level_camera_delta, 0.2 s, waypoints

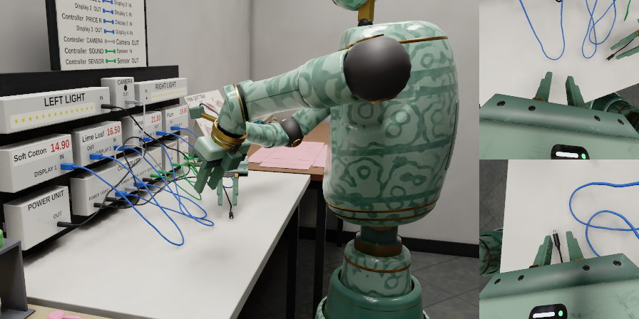R -31 380 1195, 0 86 -50, -100 0 -1, 28. L -70 267 955, -36 86 36, 71 0 71, 28. Base. Camera 425, 0 22 98, 100 0 0

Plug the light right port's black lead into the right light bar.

R507506503500497502500 L500500500 B500500500
